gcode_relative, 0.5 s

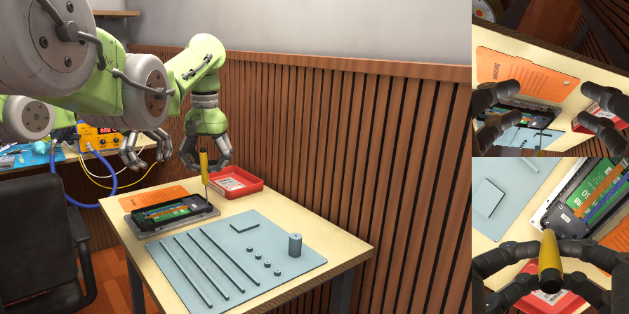R 546 129 922, 0 0 -100, -56 83 0, 11, tips 19 -14 130, 18 13 131, -18 6 130, -18 -6 130. L 506 323 895, 9 -42 -90, 98 22 0, 60, tips 18 38 138, 18 -38 139, -18 -39 139, -18 38 139. Base. Camera 116 -478 1218, 61 72 -34, 76 -65 0

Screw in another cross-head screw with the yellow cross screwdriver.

T1 G91 G1 X1.7 Y-19.5 Z0.2 A-0.2 B0.0 C-62.0 S0.0
